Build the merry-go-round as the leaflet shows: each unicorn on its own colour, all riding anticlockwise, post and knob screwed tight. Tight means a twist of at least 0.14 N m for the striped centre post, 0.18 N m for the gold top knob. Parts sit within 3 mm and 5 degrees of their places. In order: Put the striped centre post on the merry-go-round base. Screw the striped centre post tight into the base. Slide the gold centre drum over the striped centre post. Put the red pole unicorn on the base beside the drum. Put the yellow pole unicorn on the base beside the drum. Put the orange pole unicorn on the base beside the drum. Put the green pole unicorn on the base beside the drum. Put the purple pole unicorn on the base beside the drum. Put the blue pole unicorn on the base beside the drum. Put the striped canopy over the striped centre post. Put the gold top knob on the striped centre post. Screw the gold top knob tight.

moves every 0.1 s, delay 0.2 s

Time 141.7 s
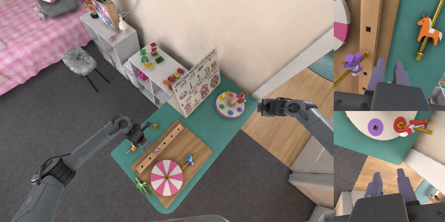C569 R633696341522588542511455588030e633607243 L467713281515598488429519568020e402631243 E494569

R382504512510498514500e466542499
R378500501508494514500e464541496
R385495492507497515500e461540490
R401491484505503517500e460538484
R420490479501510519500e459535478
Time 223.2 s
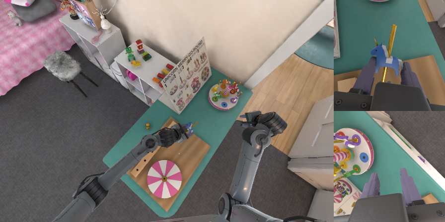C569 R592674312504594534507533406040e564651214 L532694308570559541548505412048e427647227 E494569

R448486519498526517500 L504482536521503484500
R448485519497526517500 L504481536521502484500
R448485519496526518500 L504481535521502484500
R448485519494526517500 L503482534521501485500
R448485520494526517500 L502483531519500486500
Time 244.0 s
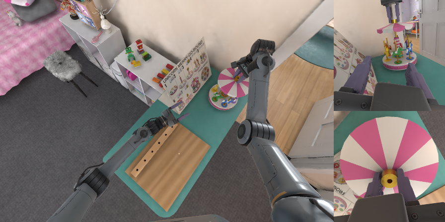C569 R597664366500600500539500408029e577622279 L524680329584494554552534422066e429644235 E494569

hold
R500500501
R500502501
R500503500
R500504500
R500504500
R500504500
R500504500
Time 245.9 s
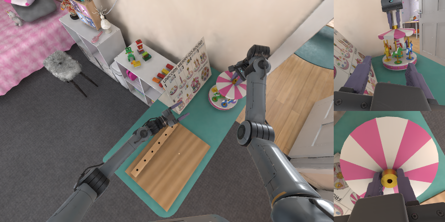C569 R597673366500600500539500408029e577623278 L524680329584494554552534422066e429644235 E494569

R500507500
R500503501
hold
hold
R500501500500500500517 L496503499501499504504
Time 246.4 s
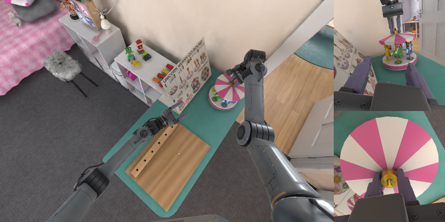C569 R597678366500600500539500408029e577623278 L524680329584494554552534422066e429644235 E494569

L491507498502497510500
L483513495503496518500
L478516493504495524500
L473519492505495529500
R500499500 L472520492505496531500
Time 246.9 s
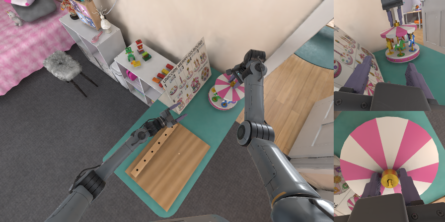C569 R597678366500600500539500408046e577623278 L519684328581509558548547426066e420644230 E494569

R500494500 L472520491504499531500
R500489500 L471519492503501531500
R500483500 L471516493504504532500
R500479500 L472512494505507533500
R500482500 L473509496506511533500
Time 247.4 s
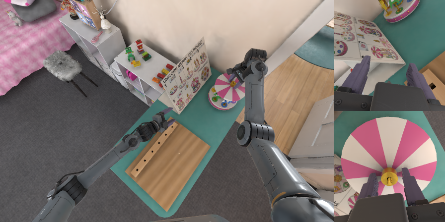C569 R597674366500600500539500408046e577623278 L502695322561550562508573432070e407640229 E494569

R500487500 L474506498506514533500
R500493500 L473504498504517533500
L473504497503519532500
L473504497501520531500
R500500500 L473504496499521531500
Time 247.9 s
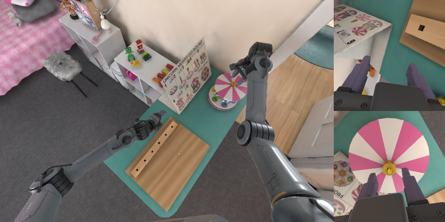C569 R597668366500600500539500408046e577622278 L488698321539574555451567444070e398631239 E494569

L473503497498522530500
L473503497496523528500
L474503496494523526500
L476502496493522524500
L483501497494516518500
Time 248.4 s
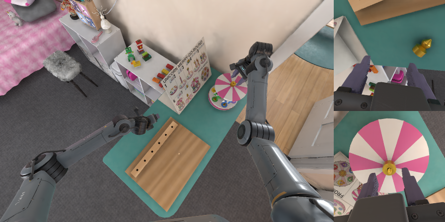C569 R597668366500600500539500408046e577622279 L473700319513590542406525475070e398622251 E494569

L490501498495510511500
L495502499496505506500
hold
hold
L501500499
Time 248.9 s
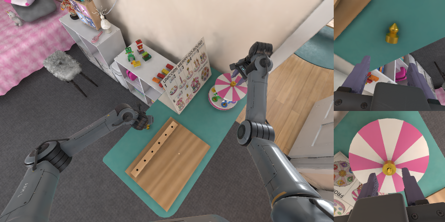C569 R597668366500600500539500408046e577622279 L466701318498595533400500496070e402620257 E494569

L501501499500500499480
L501505498
L500510497
L501519495499499500500
L502526494
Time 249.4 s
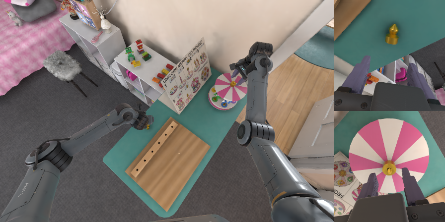C569 R597668366500600500539500408046e577622279 L466702317499595533400500496061e402621256 E494569

L502527495
L501524497499500499500
L500520500
L500515503500500500500
L500509503
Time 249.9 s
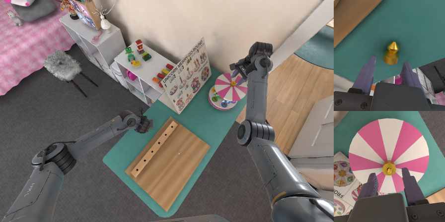C569 R597668366500600500539500408046e577622279 L467716315499595531400501495050e405624255 E494569

L500505502
hold
L500501500
L500500500500500500460
L500500500500500500460
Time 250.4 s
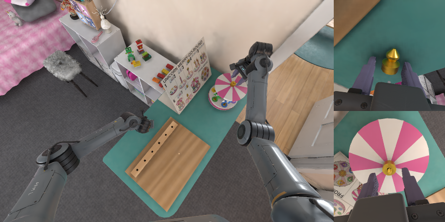C569 R597668366500600500539500408046e577622279 L467720316499595531400500495050e407624255 E494569

L500500500500500500460
hold
L500500500500500500460
L500500500500500500467
hold
hold
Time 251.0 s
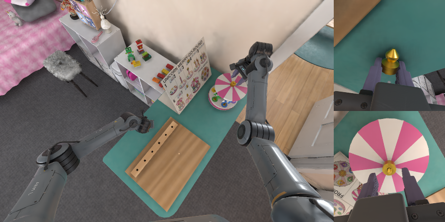C569 R597668366500600500539500408046e577622279 L467720316499595531400501495029e407624255 E494569

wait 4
R492497499502497500494 L500495500
R483494499505493500500 L500488500
R469490497508488500500 L501479500501499498500
R458485496512483500500 L505472500501498495500
R450483494514480500500 L511468502502497488500
R448481494514479499500 L518468504504496481500
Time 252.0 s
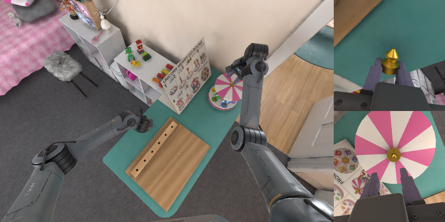C569 R582662365498599515557513419040e570630272 L469709316504595532400507493029e403623255 E494569

R447480495515479497500 L522468506505494476500
R447480495515479496500 L525467508504494472500
R447480494515479495500 L526466508503494471500
R447480495515480494500 L525465508502494470500
R448481492515480493500 L523466508500494470500
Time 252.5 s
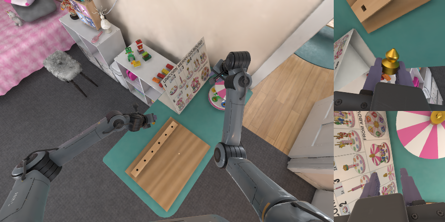C569 R555652362494592539583526450040e557640259 L480693319539583540413548485029e393621246 E494569

R449483488513480493500 L520467510497493470500
R452486480510479492500e493508483 L514468512493491469500
R454489474508478491500e492507482 L510469514489489469500
R455492468507478491500e492507480 L507470515486489469500
R456494465505478491500e493507480 L507470515484491469500
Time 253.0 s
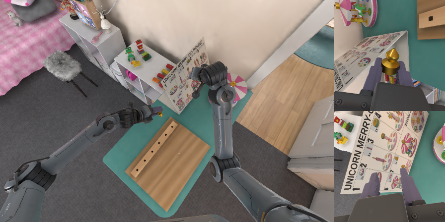C569 R528643352488582555598519492040e554644249 L489675325572554544457584467029e390624239 E494569

R457494464505478490500e495506482 L506471515482493469500
R456494465506478490500 L506470515482495469500
R459494466506479490500 L505471514482497471500
R463495468505481491500 L504474513482499474500
R472496477504486494500 L503480510486500480500
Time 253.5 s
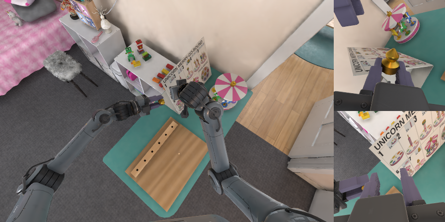C569 R504639333480579559594499534040e554647240 L493658333589520541512577437029e396630238 E494569

R482498486502491496500 L502487507492501487500
R492500494501496498500 L502494503496501494500
R497500498
hold
L500500500
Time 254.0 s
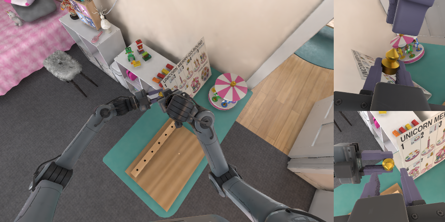C569 R495638325477577559588490547040e555647240 L494652337592507539526562426029e400631240 E494569

R500499501
R500495501e496495499 L500495500e499494500
R500488500e497488499 L500488500e499487500
R500485500e501484499 L499484500e499483500
R501487500e502486500 L500487500e500486500
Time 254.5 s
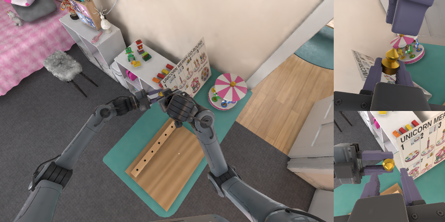C569 R495638325477577559588491547040e553647240 L494652337592507539526563427029e400631240 E494569

R501494500e501493499 Le500493500
Re500498500 L500499500
R500500500
hold
hold
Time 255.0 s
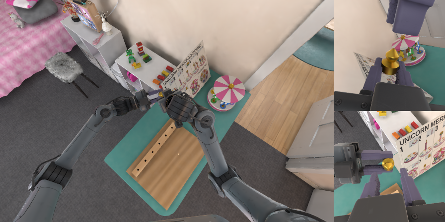C569 R495638325477577559588491547040e554647239 L493652337592507539526563426029e400631240 E494569

R499502502
R498506505
R497511508
R495514511500499500500
R495516512
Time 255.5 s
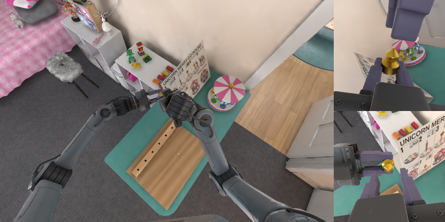C569 R494642328477577559588490547040e556647242 L493652337592507539526563427029e400631240 E494569

R495515512
R496512509
R498507506
R498504502
hold
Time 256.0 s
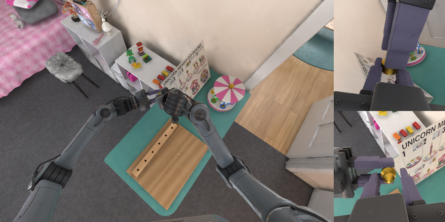C569 R492648333476578559587491548040e562645248 L493652337592507539526563426029e400631240 E494569

hold
R501499500500500500460
hold
R500500500
hold
hold
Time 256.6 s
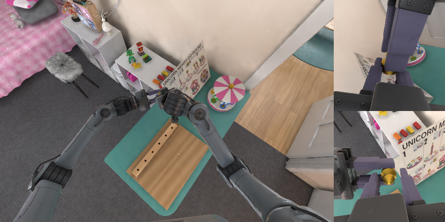C569 R492648333476578559587491548040e562645248 L493652337592507539526563426029e400631240 E494569

hold
hold
hold
hold
hold
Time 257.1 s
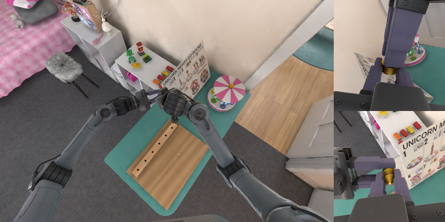C569 R492648333476578558587491548019e562645248 L494652337592507539526563426029e400631241 E494569

L500500500500500500522
hold
hold
hold
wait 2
R504498500 L497500499
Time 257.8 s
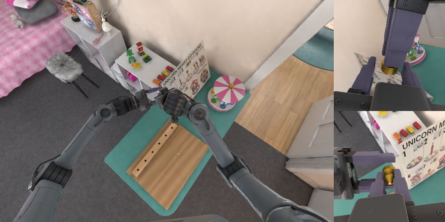C569 R492648333476578559587491548019e563645248 L494652337592507539526563426051e400631241 E494569

R510496500 L492499496
R521496502500497496500 L485499493
R536498506501492490500 L477499491
R548504511501487484500 L476498491
R554512515500482479500 L482498493
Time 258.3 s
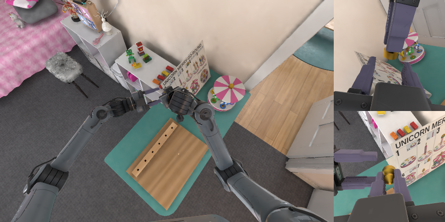C569 R505647335479579557581482555019e558647242 L486652333592507539526563427051e395630237 E494569

R556517518499479476500 L490498496
R557517520499478475500
R557516520499477475500
R557516520497476476500
R557516519495476478500
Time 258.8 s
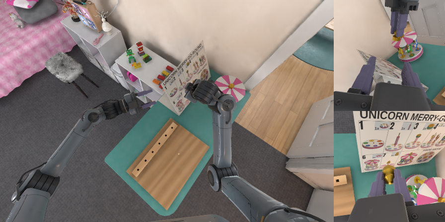C569 R535656345494586550537455581019e554646244 L482651332592507539526562426051e392629234 E494569

R556515518492476480500
R557514516489475483500e504488527
R557513515486474487500e502483531
R556512513484473490500e509479536
R555510513483473492500e521474539
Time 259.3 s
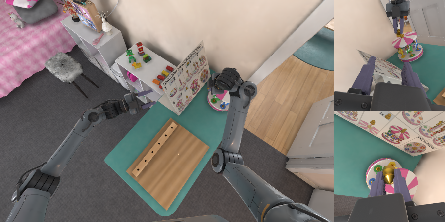C569 R564664354501594534486466593019e557639259 L482651332592507539526563426051e392629234 E494569

R552510514484477494500
R545508515486483497500
R537507515489490499500
R530506516492496501500
R523505514494499501500
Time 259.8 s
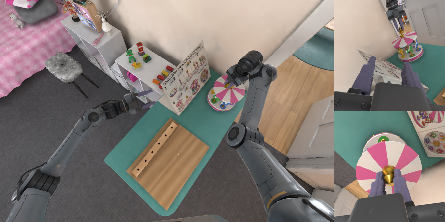C569 R589669362501600507449494586019e575623278 L482651332592507539526563427051e392629234 E494569

R516503510496501500500
R509502505498501500500
hold
hold
R500500501
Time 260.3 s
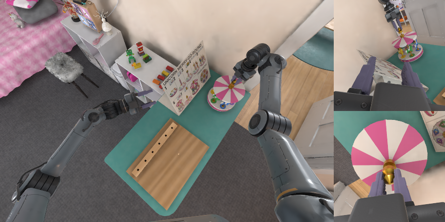C569 R597671366500600500449500586019e585613284 L482651332592507539526563426051e392629234 E494569

hold
R500500500
hold
R500501501
R500502501
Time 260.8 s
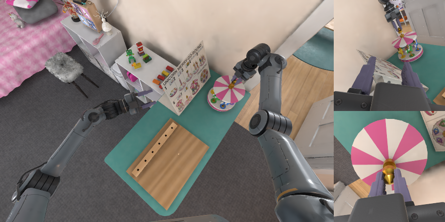C569 R597671366500600500449500586019e585613284 L482651332592507539526563426051e392629234 E494569

R500503501
R500504500
R500504500
R500505500
R500506500
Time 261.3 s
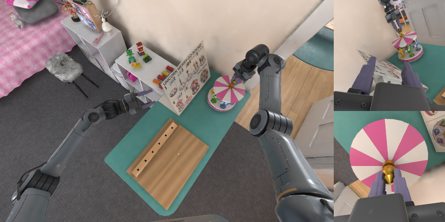C569 R597673367500600500449500586019e585613284 L482651332592507539526563426051e392629234 E494569

R500500500
hold
hold
hold
hold
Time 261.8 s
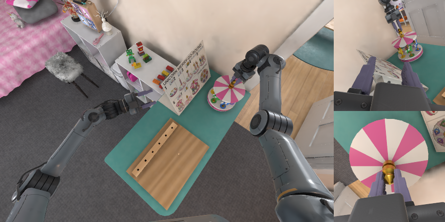C569 R597673367500600500449500586019e585612284 L482651332592507539526563426051e392629234 E494569

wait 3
R501501501
R500501501
R499501501
R498500500
R499500499
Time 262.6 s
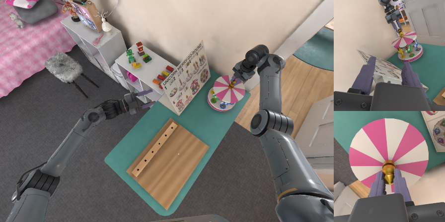C569 R597673367500600500449500586019e586612284 L482651332592507539526563426051e392629234 E494569

hold
R500501499
R501501499
R501500500
R501500501
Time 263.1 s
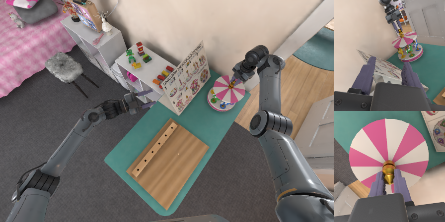C569 R597674366500600500449500586019e585613284 L482651332592507539526563426051e392629234 E494569

R500500501
R499502500
R499505500
R500506500
R500505500
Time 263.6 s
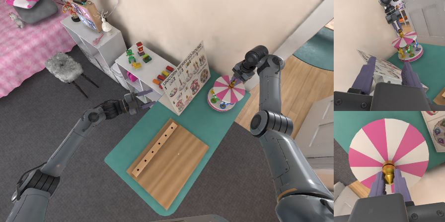C569 R597675367500600500449500586020e586613284 L482651332592507539526563426051e392629234 E494569

hold
R500499501
hold
hold
hold
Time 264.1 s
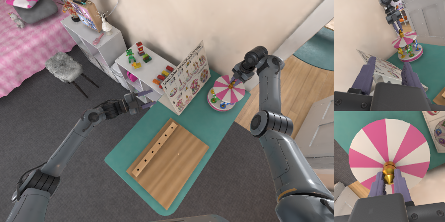C569 R597675366500600500449500586019e586613284 L482651332592507539526562426051e392629234 E494569

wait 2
R500499502500511500500
R500499502500524500500
R500499502500539500500
R500499502500551500500
R500499502501556500500
R500499502501556499500
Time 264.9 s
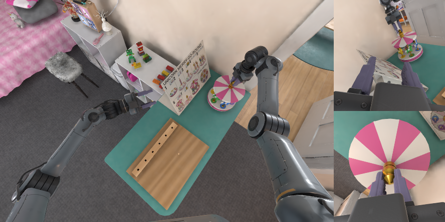C569 R597675366500600499501501600019e583617282 L482651332592507539526562426051e392629234 E494569

R500499502500556499500
R501499502501557500500
R500499502501557500500
R500499502501557499500
R500499502501557499500
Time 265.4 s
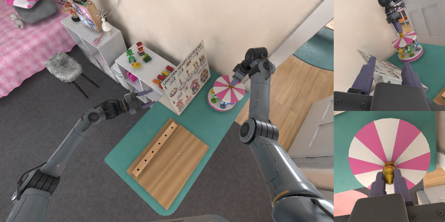C569 R597675366500600500588500548019e578622279 L482651332592507539526562426051e392629234 E494569

R501499502500557499500
R501499501500557499500
R500499501501557499500
R500499502501557499500
R500499502500557499500
